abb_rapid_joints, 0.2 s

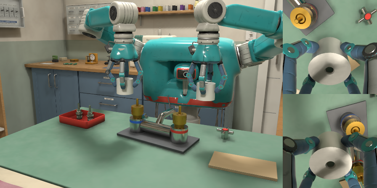R joints 112 40 -85 72 -67 92 129, 529 -109 186, 0 0 -100, -28 96 0, 46, tips 0 -29 122, 30 0 122, 0 30 123, -29 0 123. L joints 103 45 -71 81 -76 100 -127, 512 143 185, 0 1 -100, -99 10 0, 46, tips 0 29 123, 30 0 123, 0 -30 123, -30 0 123. Torso joints 341. Base. Camera 1262 230 338, -91 -35 -23, -36 93 0
T_ROB_R: MoveAbsJ [111.8,39.6,-84.8,72.3,-67.5,92.3,128.9], vmax, fine, tool0;
T_ROB_R: g_MoveTo 45.6;
T_ROB_R: Set_thumb [0.0,-28.7,122.4];
T_ROB_R: Set_index [29.9,0.0,122.4];
T_ROB_R: Set_middle [0.0,30.4,122.5];
T_ROB_R: Set_ring [-29.2,0.0,122.5];
T_ROB_L: MoveAbsJ [103.1,45.2,-71.4,81.1,-75.8,99.6,-126.6], vmax, fine, tool0;
T_ROB_L: g_MoveTo 45.6;
T_ROB_L: Set_thumb [0.0,28.9,122.7];
T_ROB_L: Set_index [29.6,0.0,122.8];
T_ROB_L: Set_middle [0.0,-30.1,122.7];
T_ROB_L: Set_ring [-29.5,0.0,122.7];
Set_torso [340.7];
Set_base [0.0,0.0,0.0];

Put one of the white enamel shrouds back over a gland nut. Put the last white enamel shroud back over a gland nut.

T_ROB_R: MoveAbsJ [111.8,40.7,-83.5,77.8,-67.5,91.9,125.1], vmax, fine, tool0;
T_ROB_R: g_MoveTo 31.2;
T_ROB_R: Set_thumb [0.0,-6.1,112.2];
T_ROB_R: Set_index [-1.8,0.0,106.5];
T_ROB_R: Set_middle [0.0,-1.6,107.0];
T_ROB_R: Set_ring [2.7,0.0,106.2];
T_ROB_L: MoveAbsJ [105.0,38.3,-71.9,76.0,-75.9,99.1,-120.3], vmax, fine, tool0;
T_ROB_L: g_MoveTo 30.7;
T_ROB_L: Set_thumb [0.0,5.6,112.2];
T_ROB_L: Set_index [-2.0,0.0,106.7];
T_ROB_L: Set_middle [0.0,1.6,106.7];
T_ROB_L: Set_ring [2.0,0.0,106.7];
Set_base [-0.1,0.0,0.0];
